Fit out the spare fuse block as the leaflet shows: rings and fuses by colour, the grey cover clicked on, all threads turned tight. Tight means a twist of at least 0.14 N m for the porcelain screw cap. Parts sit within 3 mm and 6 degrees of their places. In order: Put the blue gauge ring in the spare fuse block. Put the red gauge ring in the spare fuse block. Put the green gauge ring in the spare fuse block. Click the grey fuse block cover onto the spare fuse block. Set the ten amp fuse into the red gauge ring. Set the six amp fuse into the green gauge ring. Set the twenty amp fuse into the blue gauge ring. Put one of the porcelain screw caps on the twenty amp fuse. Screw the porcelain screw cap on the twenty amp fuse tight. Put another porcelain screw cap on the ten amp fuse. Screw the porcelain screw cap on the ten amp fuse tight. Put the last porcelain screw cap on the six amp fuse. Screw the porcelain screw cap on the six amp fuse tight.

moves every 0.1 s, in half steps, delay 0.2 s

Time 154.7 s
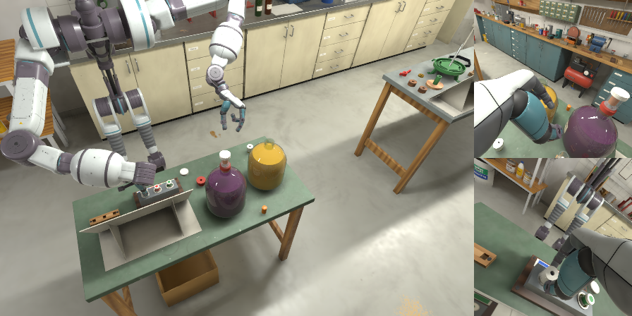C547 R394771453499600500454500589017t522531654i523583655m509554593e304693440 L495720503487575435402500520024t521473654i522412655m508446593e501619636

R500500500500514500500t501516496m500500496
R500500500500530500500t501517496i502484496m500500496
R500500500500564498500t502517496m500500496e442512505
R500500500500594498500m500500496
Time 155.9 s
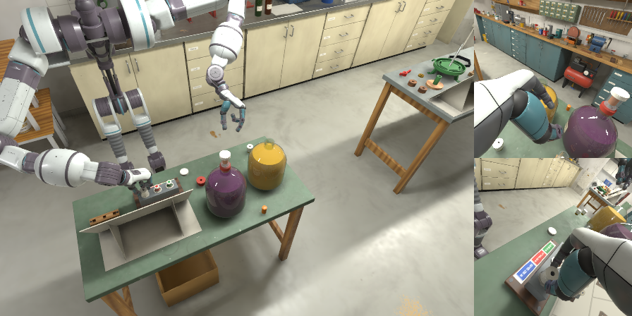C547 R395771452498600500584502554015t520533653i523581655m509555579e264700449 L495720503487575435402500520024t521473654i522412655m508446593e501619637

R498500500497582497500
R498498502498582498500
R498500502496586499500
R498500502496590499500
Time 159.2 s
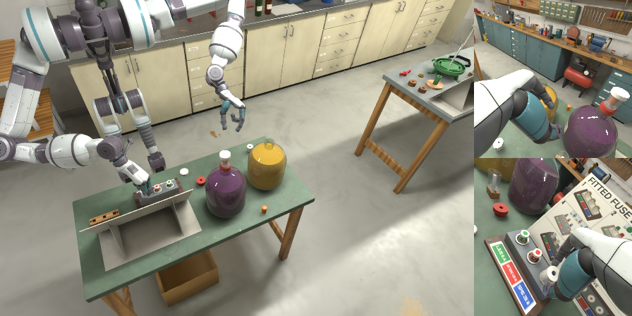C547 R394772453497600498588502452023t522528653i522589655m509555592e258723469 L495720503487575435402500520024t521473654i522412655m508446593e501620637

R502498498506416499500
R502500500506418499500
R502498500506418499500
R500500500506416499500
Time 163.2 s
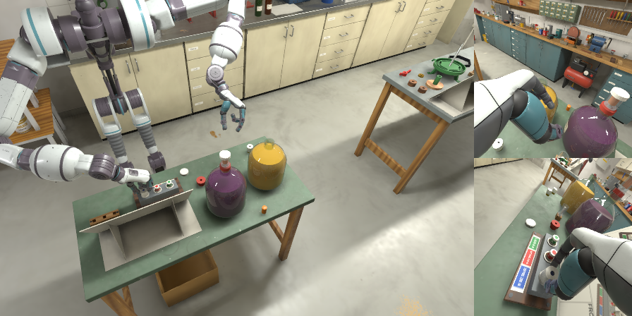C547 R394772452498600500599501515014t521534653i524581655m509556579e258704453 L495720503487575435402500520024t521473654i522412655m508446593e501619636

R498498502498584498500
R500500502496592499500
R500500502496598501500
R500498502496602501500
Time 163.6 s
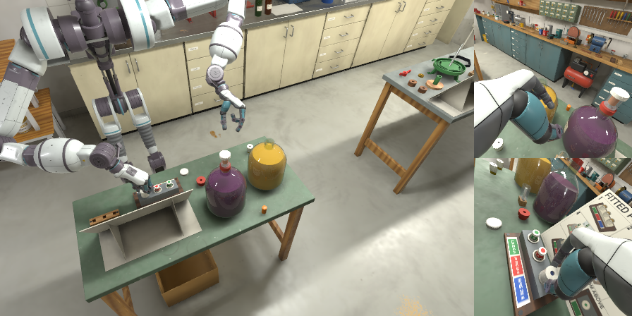C547 R394772452499600501594501465014t522534653i524581655m509556579e255712460 L495720503487575435402500520024t521473654i522412655m508446593e501619636

R500500502496598501500e569584565
R501500504496586501500
R503498503496574501500
R502500502497568503500
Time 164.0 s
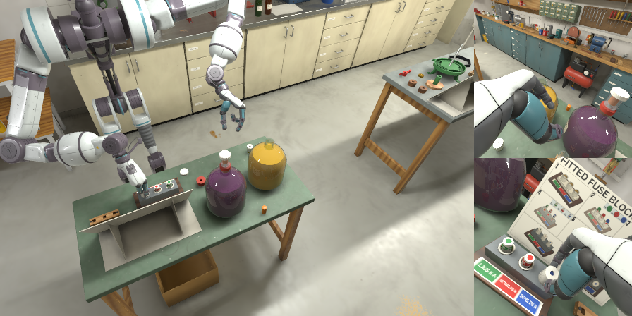C547 R394772452500600501551501414015t522534653i524581655m509556579e263729474 L495720503487575435402500520024t521473654i522412655m508446593e501619636

R502500502497566503500e580542538
R504498501498566502500t507524493
R504498501498560502500
R502500502498542502500t511524493
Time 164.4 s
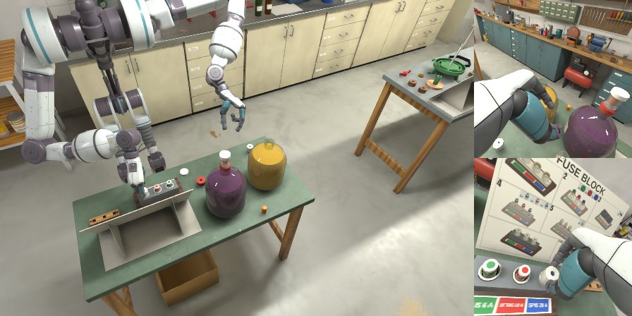C547 R394772452501600500500500400014t517534653i525581655m509556579e280742486 L495720503487575435402500520024t521473654i522412655m508446593e501619637

R502498502498524502500
R502498500498512502500
R504498499498508502500t514524493i502477492
hold
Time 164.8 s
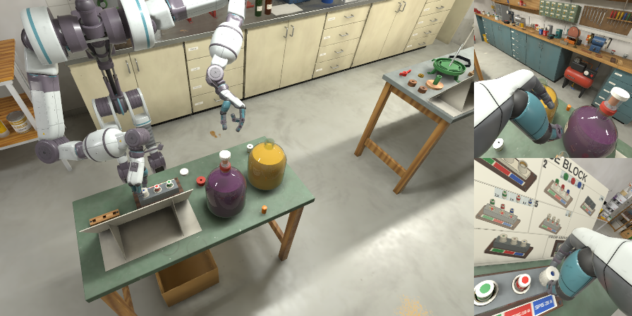C547 R394772452501600500480500402014t516534653i525581655m509556579e288745490 L495720503487575435402500520024t521473654i522412655m508446593e501619636

hold
R504498499500514500500
R504498499500524500500t515524493i502478493
R508498500500524500500e546528553
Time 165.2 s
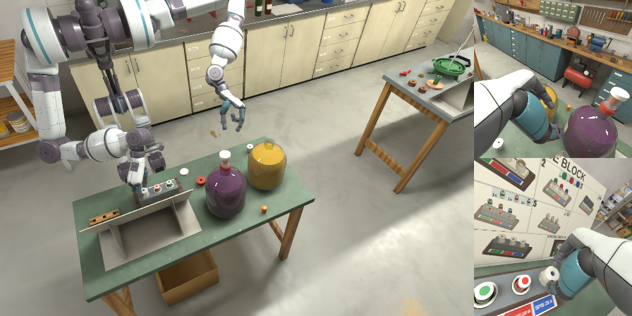C547 R394772452500600499478499402014t517534653i524580655m509556579e288745490 L495720503487575435402500520024t521473654i522412655m508446593e501619636

R506498501500520500500e554540587
R502500502500514500500t517525493i503480494e542532573
R502500502498510502500
hold
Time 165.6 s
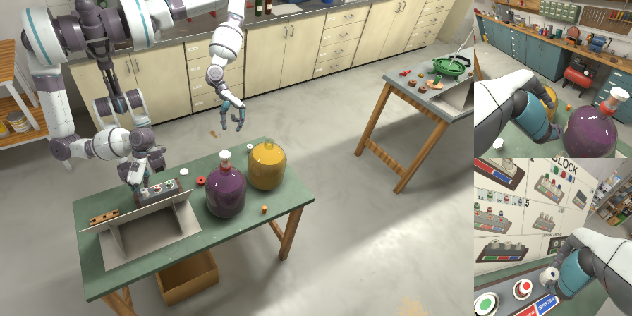C547 R394772452500600500464500407015t519533653i523580655m509556579e295750500 L495720503487575435402500520024t521473654i522412655m508446593e501619637

R502500500
R502500500500502500500
hold
Rt510519495i502484495
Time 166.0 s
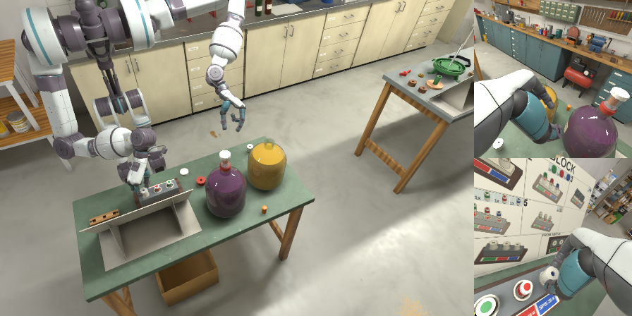C547 R394772452500600499462499407015t521533653i523581655m509556579e298752504 L495720503487575435402500520024t521473654i522412655m508446593e501619637

R500500500t503506499i500494499
Rt500499500i500501500
hold
R500502500500500500500t501500500
R498500500500498500500t501499500i500501500
R498500500500494500500t501497500i500503500
R498500500500480500500t501495500i499506500m500499504
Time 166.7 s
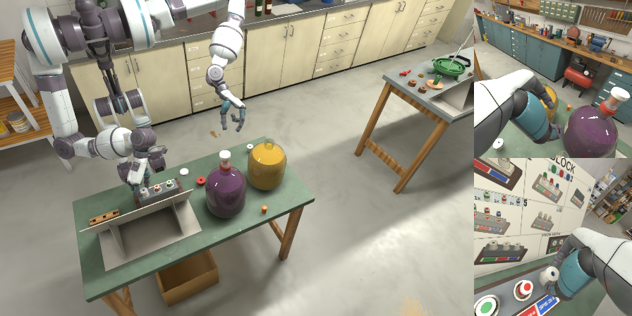C547 R394772452500600499462499407018t520531653i523583655m509556579e298752504 L495720503487575435402500520024t521473654i522412655m508446593e501619636

R500500500500464500500t501497500m500500507
R500498498500444500500i499502500m500500507
R500498498502428500500t500501500m500500507e410472454
R498500498502420500500m500499506
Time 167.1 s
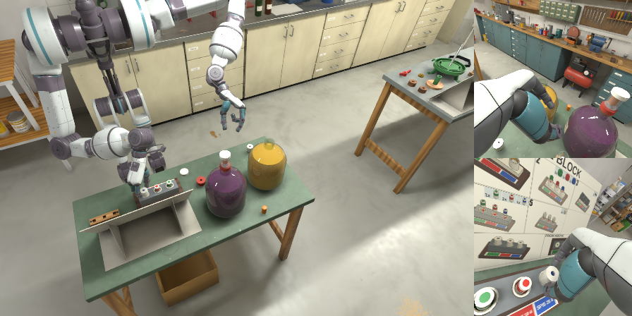C547 R394772452499600499475499403024t521527653i523588655m509555583e293751502 L495720503487575435402500520024t521473654i522412655m508446593e501619636

R500498498502420498500m500499505
R500500500502434498500e420460454
R500498500502452498500
R500498500502474498500
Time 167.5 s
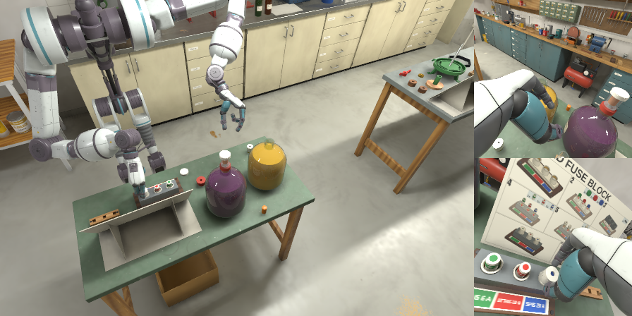C547 R394772452498600499527500404023t521528653i522588655m509554591e276744492 L495720503487575435402500520024t521473654i522412655m508446593e501619637

hold
hold
hold
R500502500502500498500t500502500i500496500
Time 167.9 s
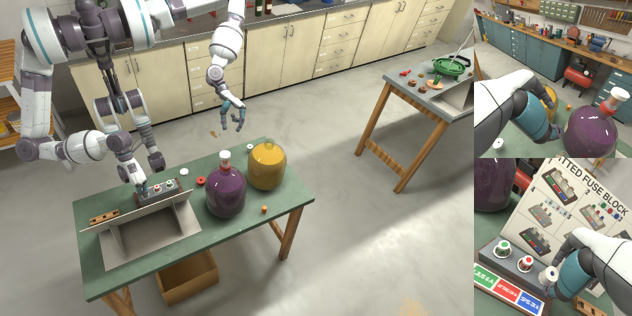C547 R394772452499600499548500412023t521528653i522588655m509554592e269740487 L495720503487575435402500520024t521473654i522412655m508446593e501619637

Rt500505500i501493500
R502502500502502498500t500505500i501493500
Rt500505500i501493500
Rt501504499i501495499
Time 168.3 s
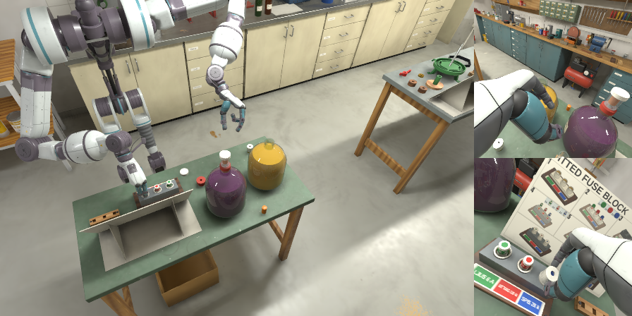C547 R394772452500600500548500412018t521531653i523583655m509554592e268740488 L495720503487575435402500520024t521473654i522412655m508446593e501619637

Rt502512497i502487496m500500498
R500500500500502500500t502521494i503479493m500499496
Rt503523493i504477492
Rt503524493i504477492m500500496
R500500502500504500500m500500496
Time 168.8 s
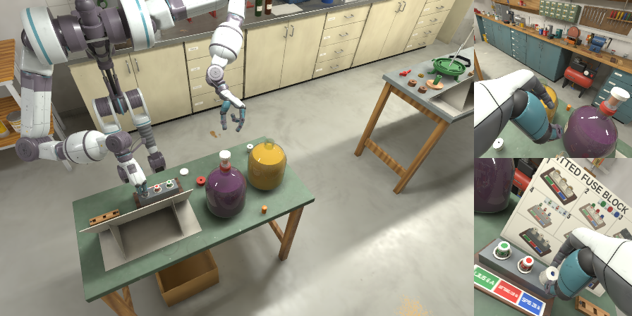C547 R394772452501600500547500412014t521533653i523580655m509554590e268740488 L495720503487575435402500520024t521473654i522412655m508446593e501619637

R500500502500514500500m500500496
R500500502500526500500m500500496
R502500502500532502500
R502500502500534502500t506523494m500500496
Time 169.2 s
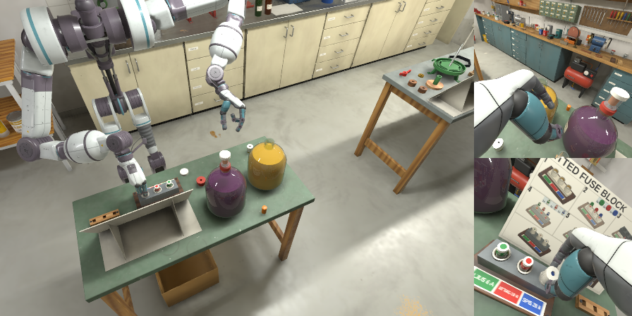C547 R394772452501600500543500410014t520533653i524580655m509554585e269741489 L495720503487575435402500520024t521473654i522412655m508446593e501619637

R500500502500534502500e541518520
R500500502500534502500
R500500502500528502500t512523494i502477493m500502498
R498500502500522502500
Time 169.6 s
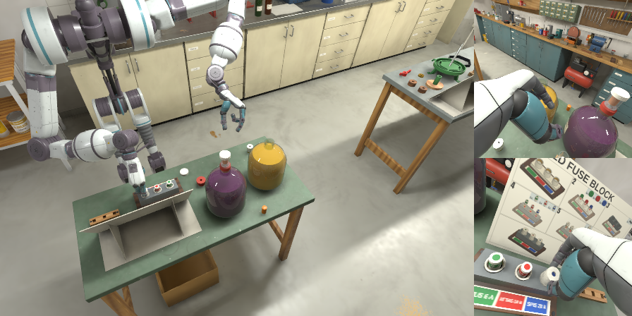C547 R395772452501600501522501402013t515534652i525580655m509554580e277745494 L495720503487575435402500520024t521473654i522412655m508446593e501619637

R498500502498514502500t515524494i502478493
R500500502498510500500
hold
Rt516523494
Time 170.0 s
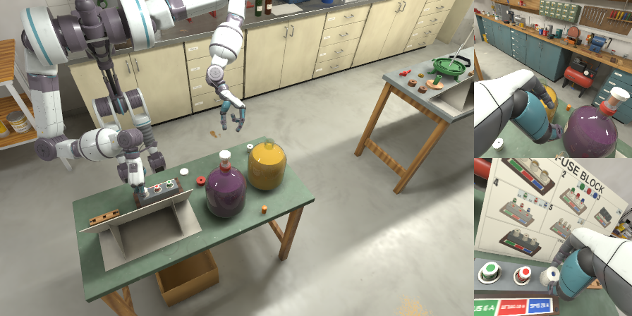C547 R395772452501600501507500400014t514534652i524580655m509556578e282748497 L495720503487575435402500520024t521473654i522412655m508446593e501620637

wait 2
Rt508512498i501489497
R502500502502500502500t499500500i500499500
R502500502502498502500i500501500
R502500502500496500500t500499500
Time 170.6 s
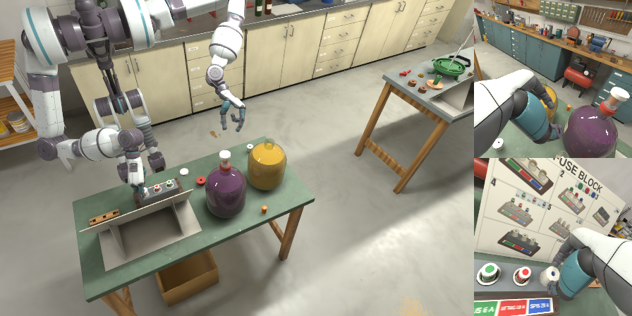C547 R394772452501600500506500400015t514533652i524581655m509556578e282748497 L495720503487575435402500520024t521473654i522412655m508446593e501619637

R500500500500496500500i500500499
R500500500500494500500t501499500
R500500500500494500500t502495500i500504500m500500501
R500500500t505493500i499507500m500499506
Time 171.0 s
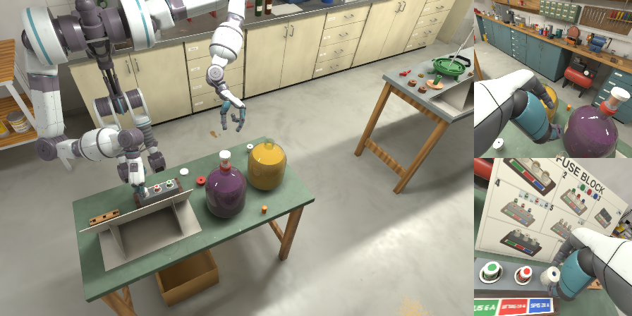C547 R395772453500600501508501400017t513532652i523583655m509556578e282747497 L495720503487575435402500520024t521473654i522412655m508446593e501619637

R500500500500498500500t506496501m500498509
Ri499502500m500498509
Rt503501500m500500507
Rm499501505
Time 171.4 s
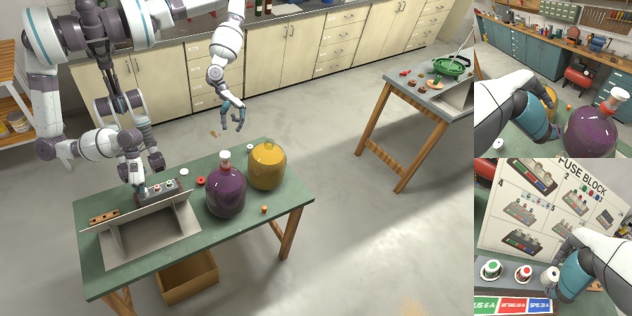C547 R395772453500600501511501401025t518526653i523589655m509554584e281747496 L495720503487575435402500520024t521473654i522412655m508446593e501619637

R500496498t501501500 L502504502502498500500t500501500i500499500
R498478498 L514526517512494499500t500504500i499496500e500526508
R493458497500500498500m500500501 L526552535523488501500
R466450485498504490500e463490492 L535570546531484501500
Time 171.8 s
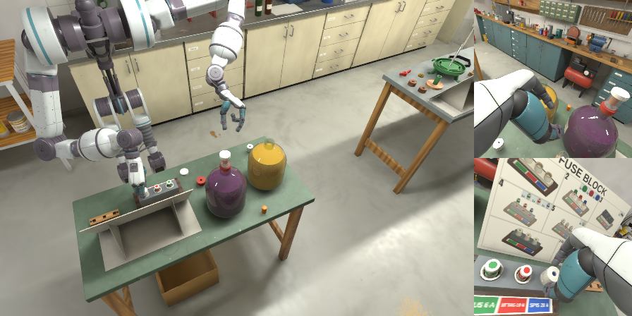C547 R395772453500600501511501401024t521527653i522589655m508554592e281747496 L495720503487575435402500520024t521473654i522412655m508446593e501620637

R432458470498510482500e421488503 L535576550535482501500
R404474455498514474500e388484520 L535576550536482498500
R395484451498516470500e372480534 L537574549538480498500
R393488450496518470500e367472539 L540576553538480498500e479666544
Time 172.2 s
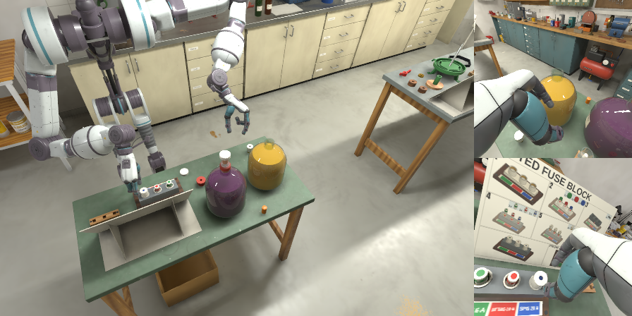C547 R389763449507600499508499400024t521527653i522589655m508554592e274745495 L502733512492586449401497509029t521476654i522408655m508445593e502628638

R393488452496518470500 L541582555537480500500
R395488451496516470500 L540580551537482500500e467658517
R393492450496516470500 L537582549537482500500e466644503
R393492450495516468500 L534582544534482499500e471622488
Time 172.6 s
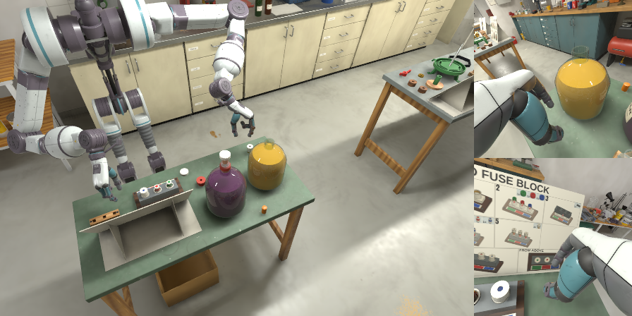C547 R368760439527596496496497400024t521527653i522589655m508554593e248740502 L510749524498596472400496495029t521476654i522408655m508445593e499655644

R393492450495518468500 L531584538530484498500e475600479
R395492451496518470500 L520576524520490498500e479578480
R397490451496518470500 L511560512512496497500e482556485
R400494454496516472500 L503538503e490532492
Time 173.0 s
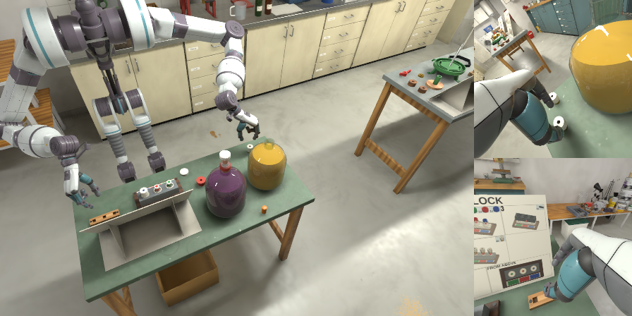C547 R347758428547588490484497401024t521527653i522589655m508554593e224730513 L517766534499600495402498483029t521476654i522408655m508445593e493679643

R411492458496514474500
R443498475499510484500
hold
R500500500
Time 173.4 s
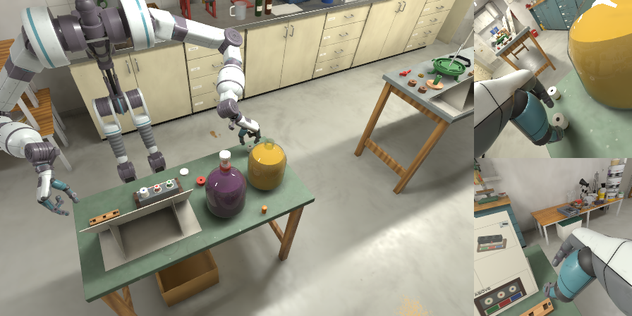C547 R326755417563576482472500404024t521527653i522589655m508554593e209719526 L519775536499600500402499481029t521476654i522408655m508445593e491686641

hold
hold
hold
L505512505
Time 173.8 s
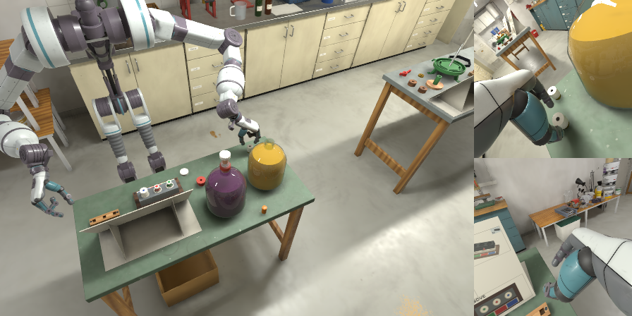C547 R325755417563575481471500404024t521527653i522589655m508554593e209720526 L519775536500600500402500481029t521476654i522408655m508445593e491686641

L510524508500498498500
L508534510
L506534507
L503532503
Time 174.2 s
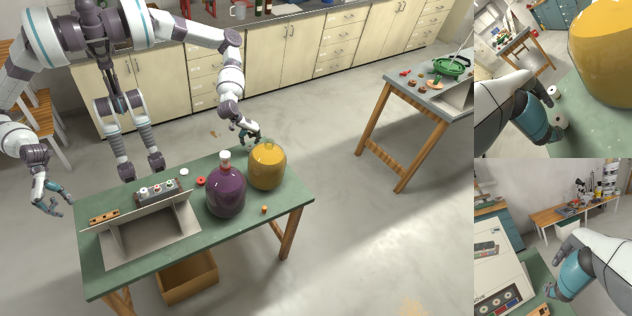C547 R325755417563575481470500404024t521527653i522589655m508554593e209720526 L520778537500600500402500480029t521476654i522408655m508445593e490688641

L502526500
L502516500
hold
hold
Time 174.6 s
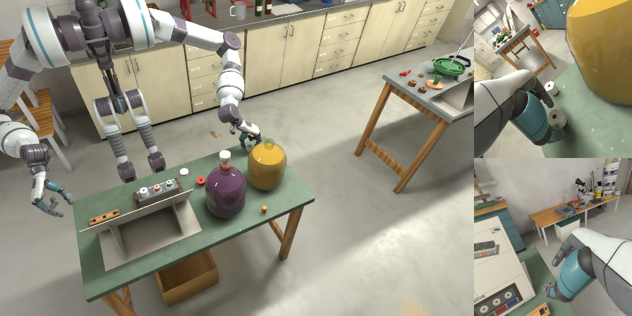C547 R325755417563575481470500404024t521527653i522589655m508554593e209720526 L521784537500600500402500480029t521476654i522408655m508445593e488692641

hold
Lt500494500i500505500
Lt500493500i501506500
Lt500493500i501507500
Lt500495500i501507500
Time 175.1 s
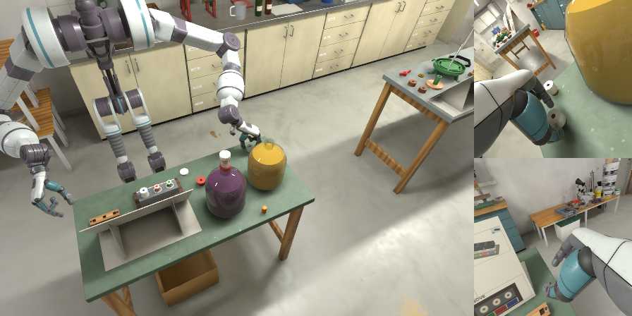C547 R325755417563575481470500404024t521527653i522589655m508554593e209720526 L521784537501600500402501480025t521473654i522410655m508446593e488692641

Lt500495500i500506500
Lt500500499i500506500
Lt501494498i501506498m500500499
Lt501488497i502512497m500501496
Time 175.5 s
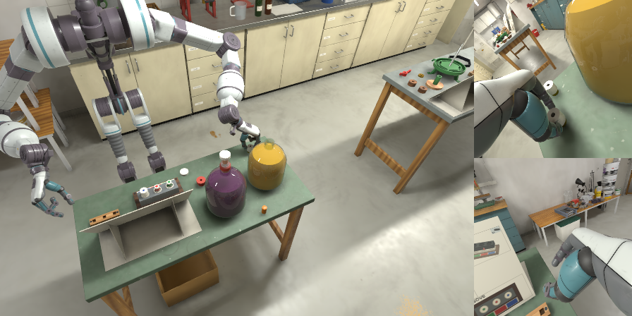C547 R325755417563575481470500404024t521527653i522589655m508554593e209720526 L520784537501600500402501480017t521468654i523417655m508446593e488692641

Lt502481496i503515495
Li502515496m501500496
Li502516496m501500496
Lm500500496
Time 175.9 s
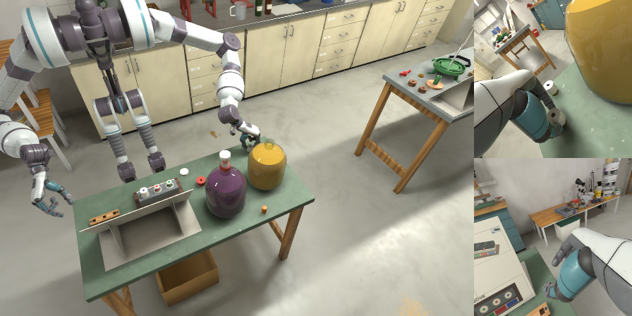C547 R325755417563575481470500404024t521527653i522589655m508554593e209720526 L521784537501600500402501480015t521467653i523419655m508446590e488692641

Lm500500496
hold
Lm500500496
L500490500
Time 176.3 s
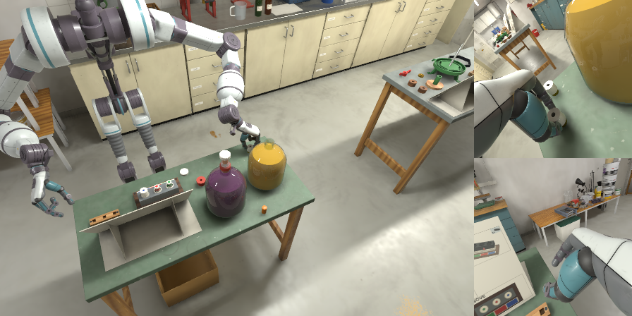C547 R325755417563575481470500404024t521527653i522589655m508554593e209720526 L521784537501600500402501480014t521467653i523419655m509446585e488692641

L500468500m500500497
L486452491500504500500m500499498
L464446475500510500500
L438452458500516500500e505502485
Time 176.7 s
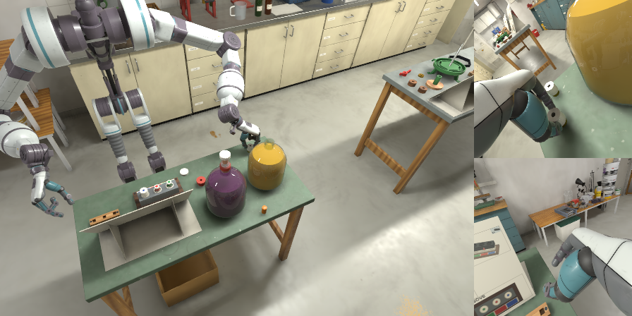C547 R325755417563575481470500404024t521527653i522589655m508554593e209720526 L520780537501600500402501480014t521467653i523419655m509446580e489688642

L420460444500518500500e501524475
L411468438500522500500e493542467
L408474436500522502500e490550463
L408468434500522500500e489550457
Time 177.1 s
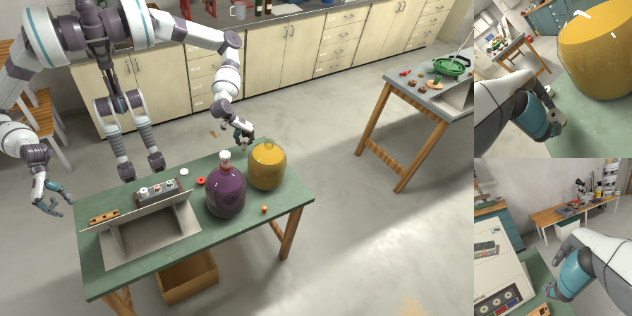C547 R325755417563575481470500404024t521527653i522589655m508554593e209720526 L510772530501600499401501490015t521467653i523419655m509445579e490690639

L406472437500522502500
L408470436500524500500
L408474436500524502500
L408474436500522500500e484552436
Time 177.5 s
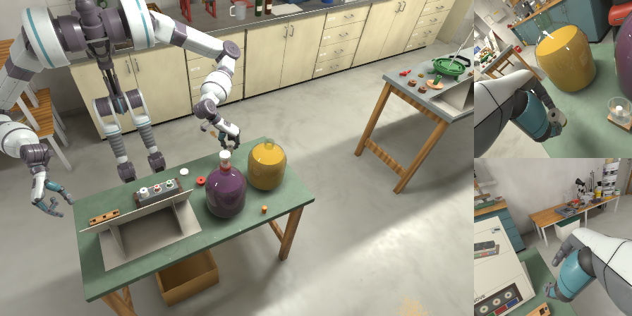C547 R325755417563575481470500404024t521527653i522589655m508554593e209720526 L491766516501600499400501505015t521467653i523419655m509445579e488700631

L406476435500522500500e483550430
L406478435500522500500e480548427
L406480435500524502500
L406486435500524502500
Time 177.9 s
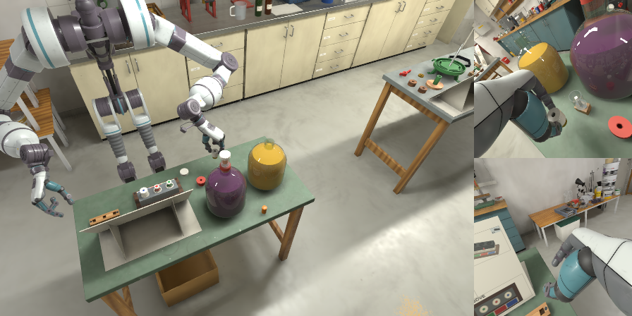C547 R325755417563575481470500404024t521527653i522589655m508554593e209720526 L472760503501600500402501522015t521467653i523419655m509445579e484711618

L406488435500524500500
L406490435500522500500e470538417
L405492433500522500500e469532415
L405494433500524500500e465530415
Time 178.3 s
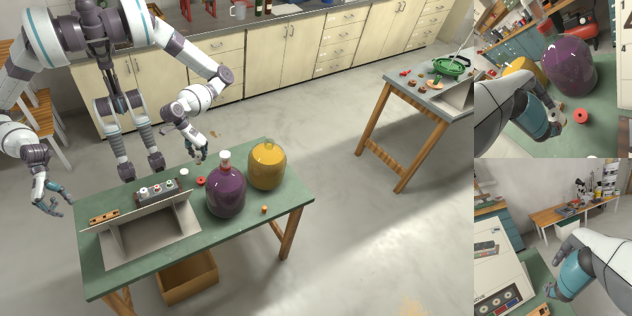C547 R325755417563575481470500404024t521527653i522589655m508554593e209720526 L452757489501600500407501538015t521467653i523419655m509445579e478721601

L405494433500524502500e462530418
L406492435498524502500e462526418
L406492435498524500500e460520419
L406496435498522500500e458518421
